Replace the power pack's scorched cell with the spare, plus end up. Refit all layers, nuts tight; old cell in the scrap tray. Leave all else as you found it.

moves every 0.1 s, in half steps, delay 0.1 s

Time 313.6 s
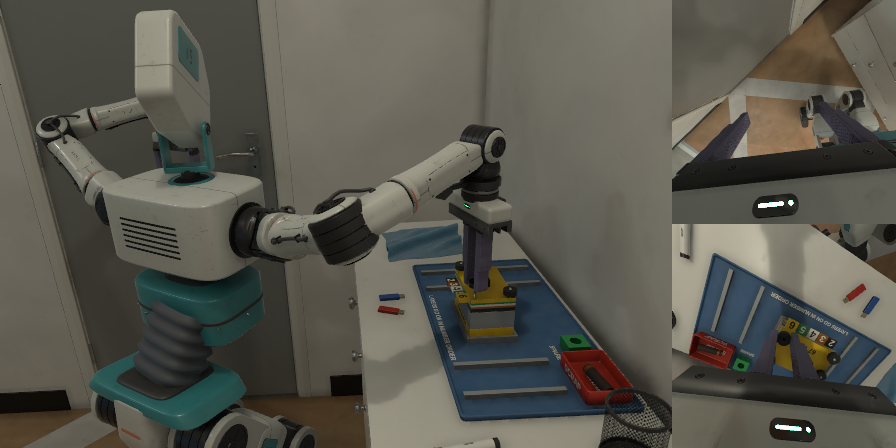C522 R559620470500600500468500595023e499572430 L380614631500600500585500448128e312563603

R500514500
R500514500
R500514500
R500512500
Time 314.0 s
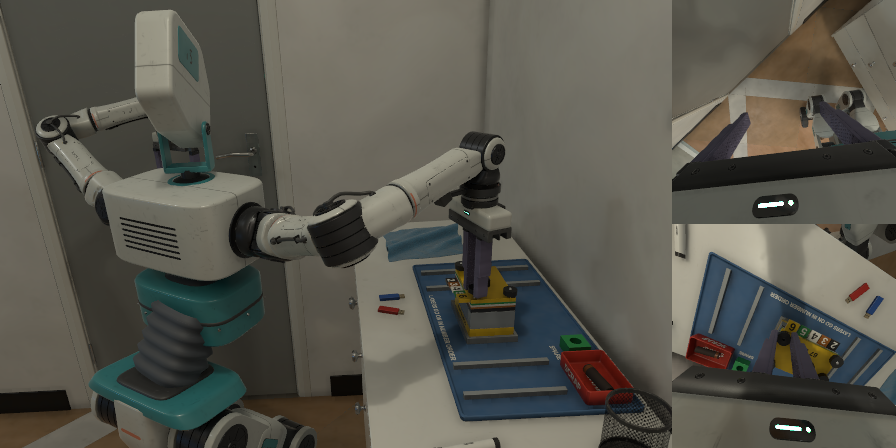C522 R559623470500600500468500595023e498573429 L380614631500600500585500448128e312563603

R500508500
hold
hold
R500504500500550500500
R500504500500600500500
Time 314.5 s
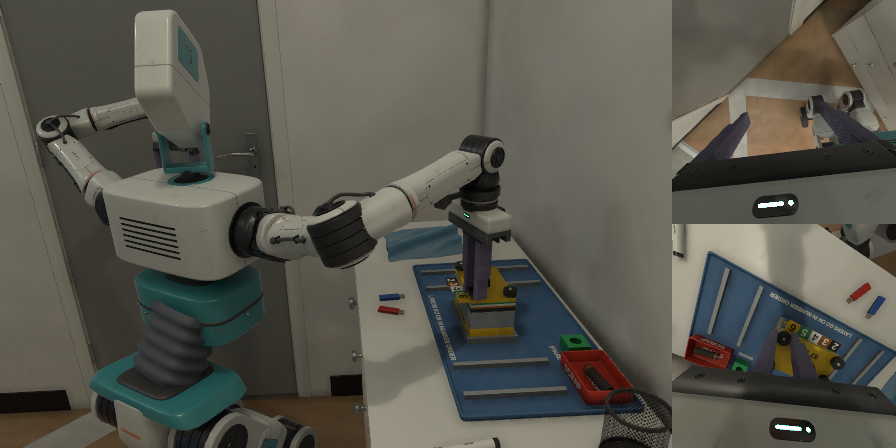C522 R559624470500600500468500595023e498573429 L380614631500600500585500448128e312562603

R500504500500616500500
R500504500500618500500
R500504500500618500500
R500504500500618500500
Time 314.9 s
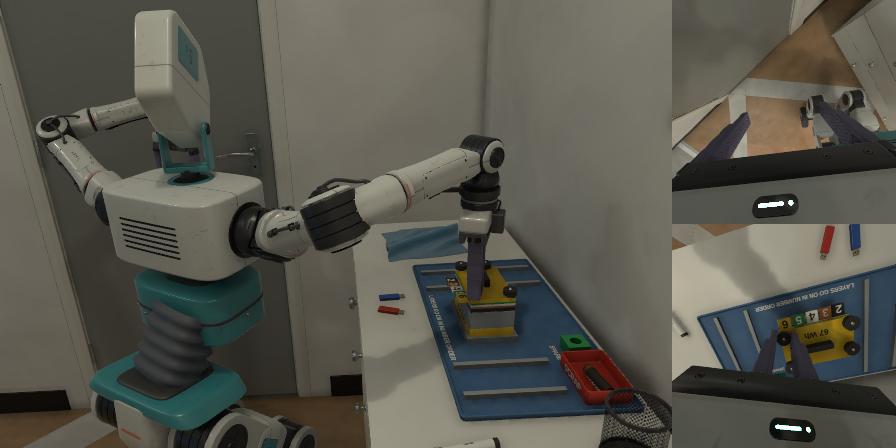C522 R559624470500600500548500588023e496566431 L380614631500600500585500448128e312563603

R500504500500618500500e488472511
R500504500500618500500e494484508
R500504500500618500500e499498502
R500504500498618499500e498502499
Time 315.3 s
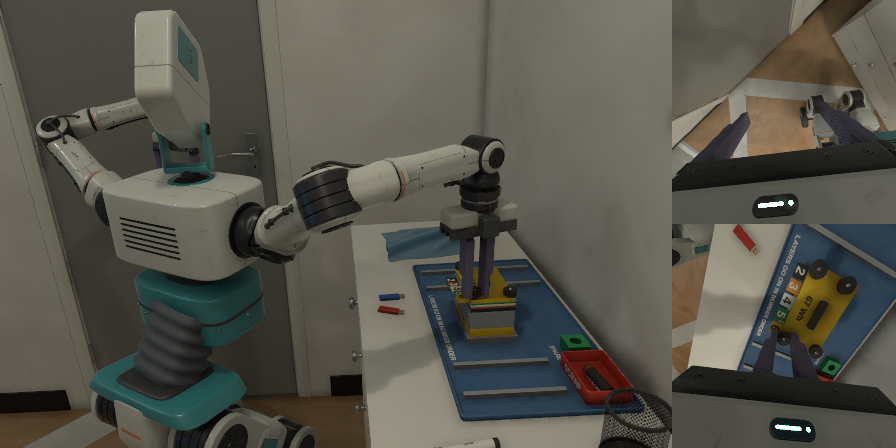C522 R559624470500600500598500517023e494560433 L380615631500600500585500448128e312563603

R500504500498618499500e500502500
R500504500500618500500e500502500
R500504500500618500500e500498500
R500504500500618500500e501500498
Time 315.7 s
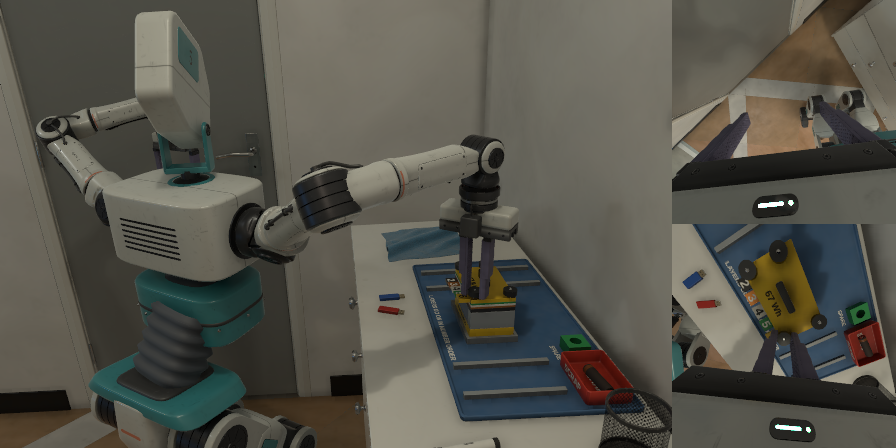C522 R559624470500600500575500434023e493561433 L380614631500600500585500448128e312563603

R500504500500618500500e500500500
R500504500500618500500e500498503
R500504500500618500500e502500501
R500504500500618500500e502500501
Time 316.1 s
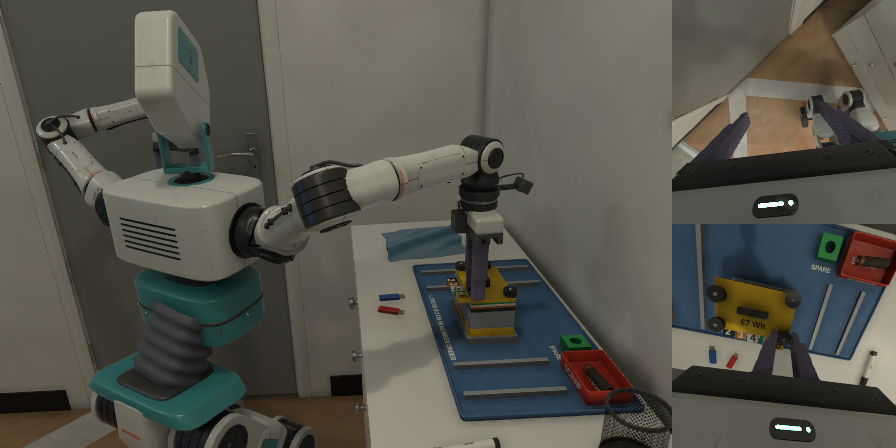C522 R559625470500600500495500400023e493560433 L380615631500600500585500448128e312563603

R500504500500618500500e503502500
R500504500500618500500e503502500
R500504500500618500500e502498501
R500504500500618500500e503502500
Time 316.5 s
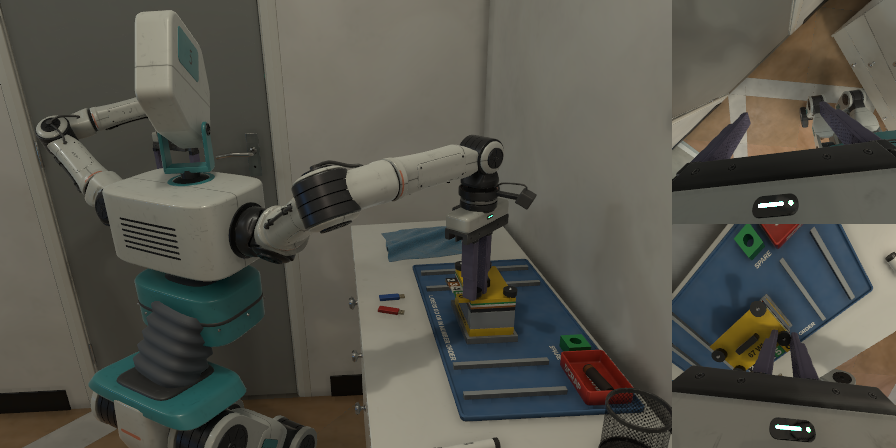C522 R559625470500600500419500442023e493561433 L380614631500600500585500448128e312563603

R500504500500618500500e502502501
R500504500500614500511e500498503
R500504500500594500500
R500504500500568500500
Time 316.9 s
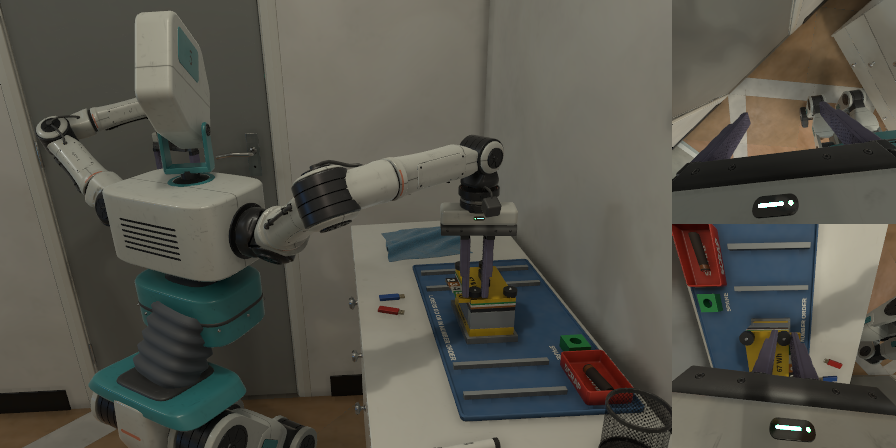C522 R559625470500600500404500526023e493560433 L380615631500600500585500448128e312563603

R500504500500536500500
R500500500500512500500
hold
hold
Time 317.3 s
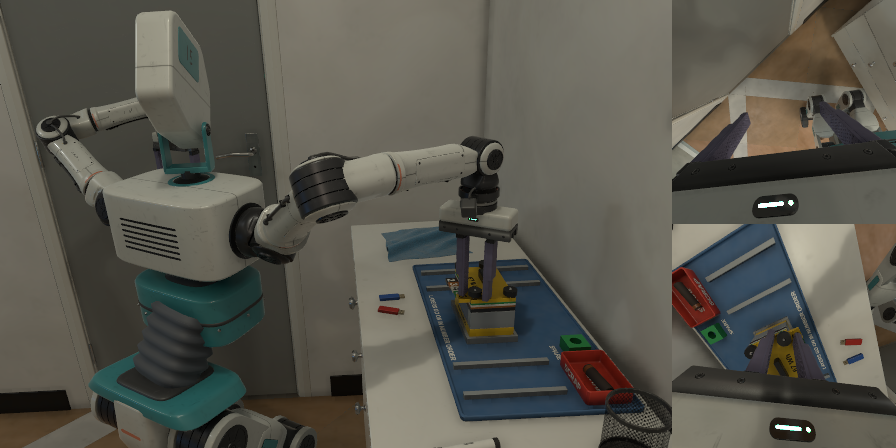C522 R559625470500600500417500556034e492557435 L380614631500600500585500448128e312563603

hold
hold
R500500500500450500500e509524486
R500500500500400500500
R502502501500386500500
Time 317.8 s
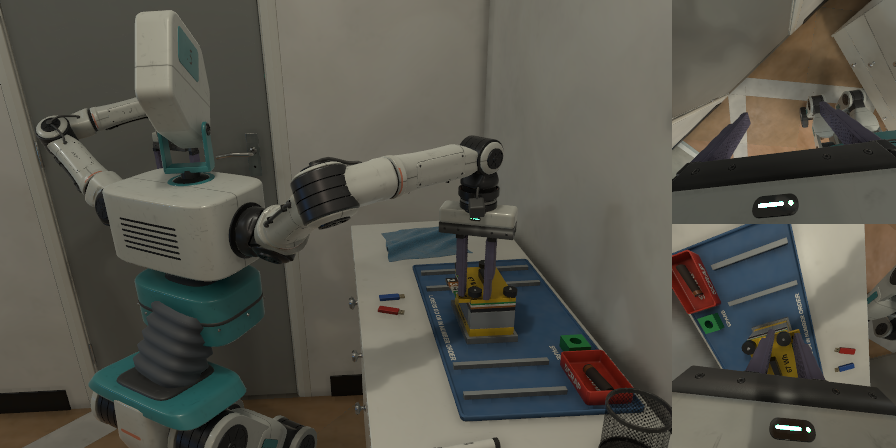C522 R559625470500600500405500532034e493559434 L380614631500600500585500448128e312563603

R500500500500386500500
R500500500500386500500e516540487
R500500500500386500500
R500500500500384500500
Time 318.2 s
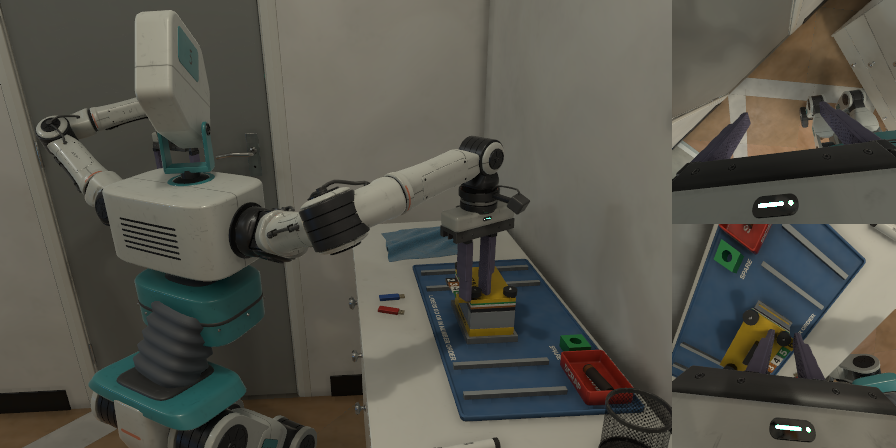C522 R559625470500600500415500447034e496568430 L380615631500600500585500448128e312563603

R500500500500384500500
R500500500500386500500e507512498
R501500498498386499500
R500500500498384499500e499496502
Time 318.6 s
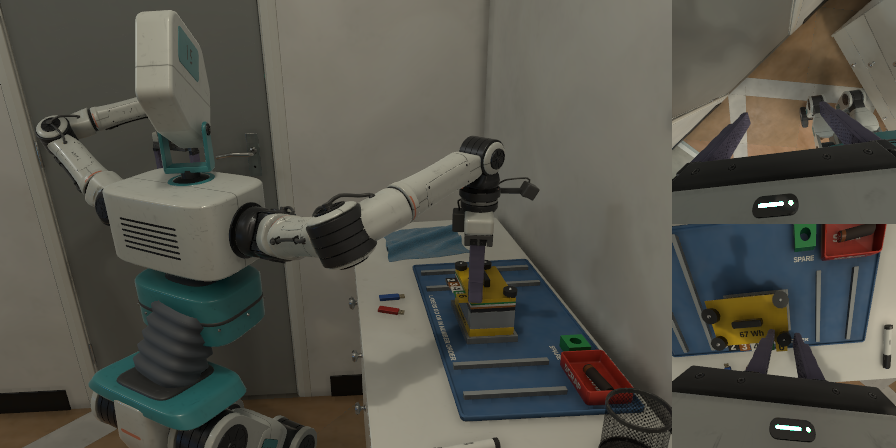C522 R559625470500600500487500401034e498573429 L380614631500600500585500448128e312563603

R500502500500384500500
R500500500500386500500e502500501
R500500500500386500500e499496502
R500500500500384500500
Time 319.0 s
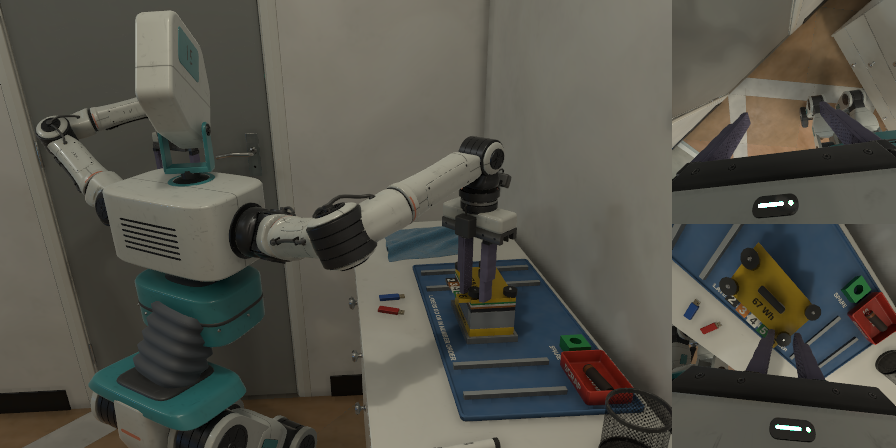C522 R559625470500600500569500427034e498574429 L380614631500600500585500448128e312563603

R500500500500384500500e502498501
R500500500500386500500
R499500502500386500500e499494502
R500500500500384500500
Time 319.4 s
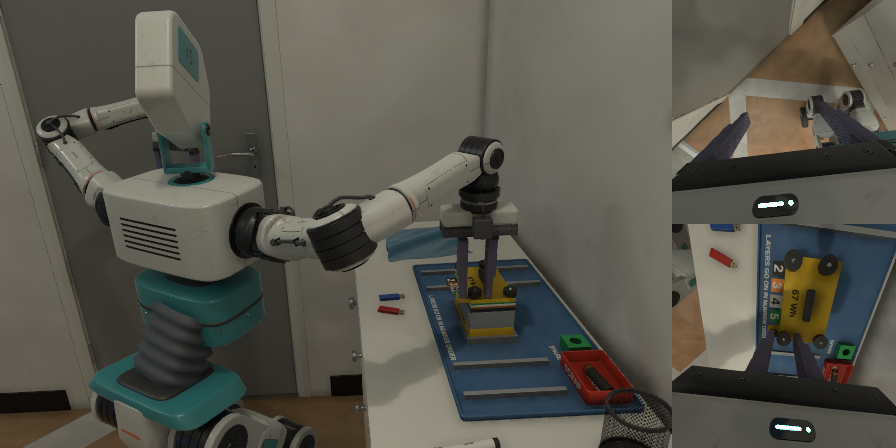C522 R559625470500600500600500507034e498574429 L380614631500600500585500448128e312563603

R500500500499384502500e502498501
R500500500500386500500e502498501
R500500500500386500500e496490502
R500500500500384500500
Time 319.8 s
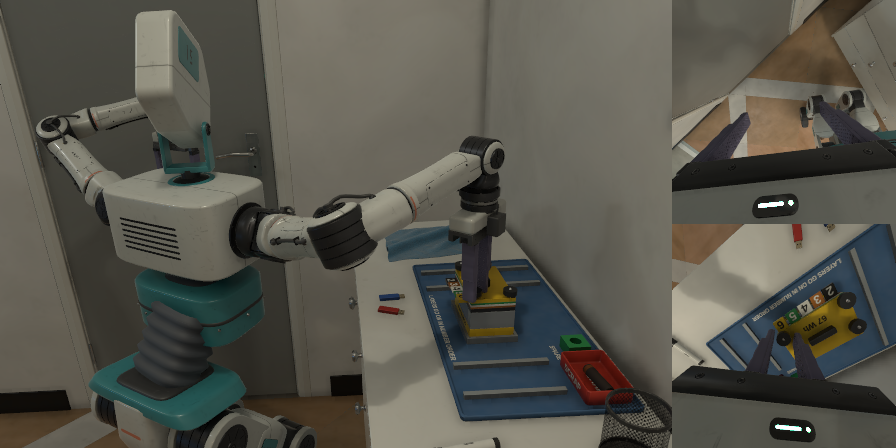C522 R559625470500600500558500582034e498574429 L380614631500600500585500448128e312563603

R500500500500388500500
R500500500500412500500
R500500500500440500484
R500500500500468500500
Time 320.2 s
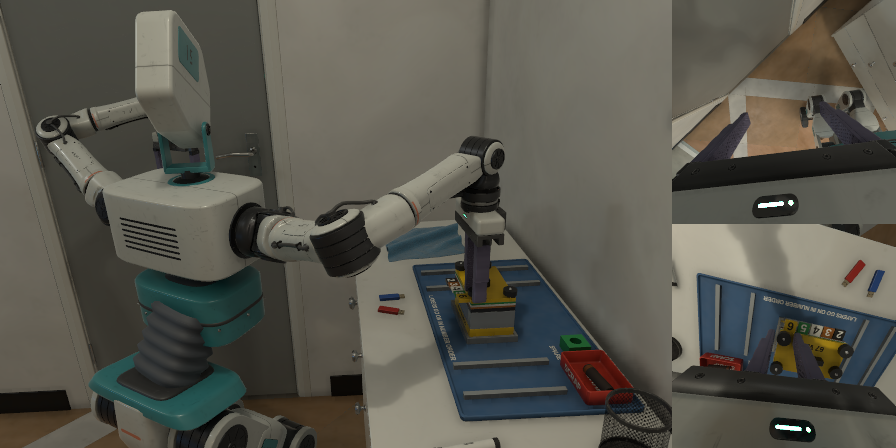C522 R559625470500600500487500599034e499576428 L380614631500600500585500448128e312563603

hold
hold
hold
hold
R500500500500508500493
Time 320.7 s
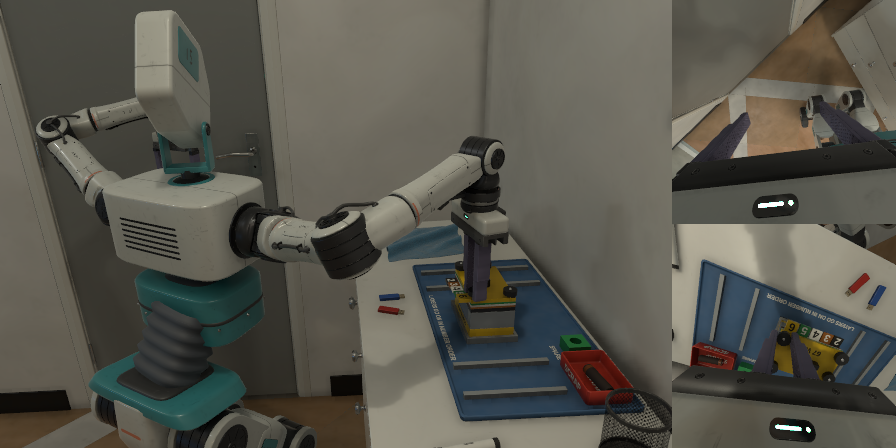C522 R559625470500600500478500598024e499577428 L380614631500600500585500448128e312563603

R500500500500550500504
R500500500500594500500
R500500500500614500500
R500500500499616502500
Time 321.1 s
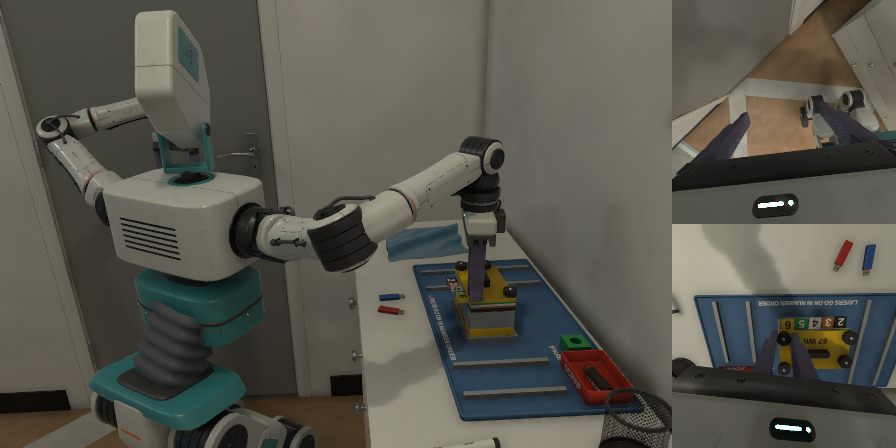C522 R559625470500600500527500596024e498574429 L380614631500600500585500448128e312563603

R500500500499616502500
R500500500500616500500
R500500500500616500500
R500500500500618500500
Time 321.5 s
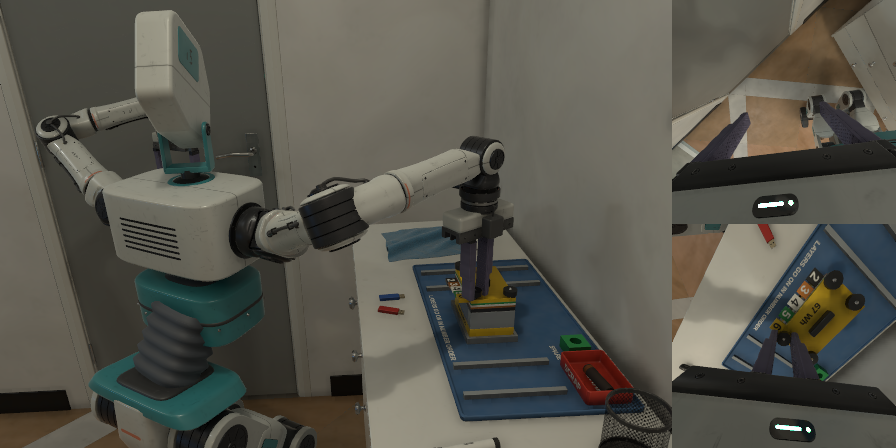C522 R559625470500600500592500540024e496567431 L380614631500600500585500448128e312563603

R500500500500618500500e490472512
R500500500500616500500e496486507
R500500500500616500500e502498501
R502500501500616500500e500496503
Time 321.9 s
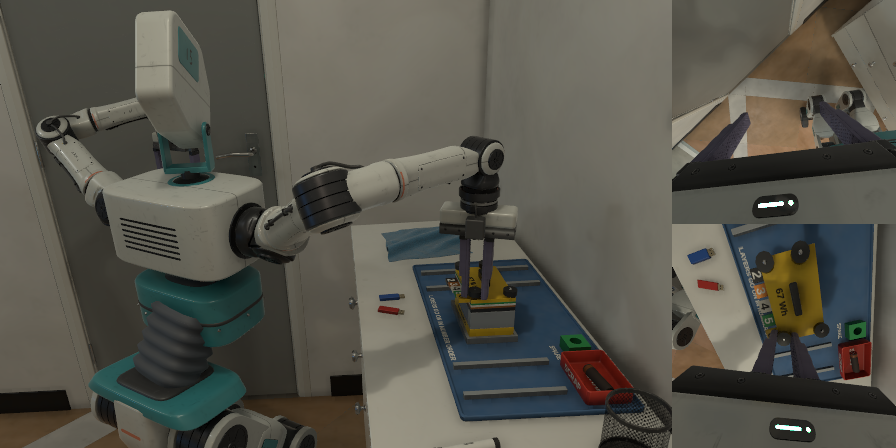C522 R559625470500600500588500453024e493561433 L380614631500600500585500448128e312563603

R502500501500616500500e502500501
R502500501500618500500e503506497
R502500501500618500500e500498500
R500500500500616500500e500500500
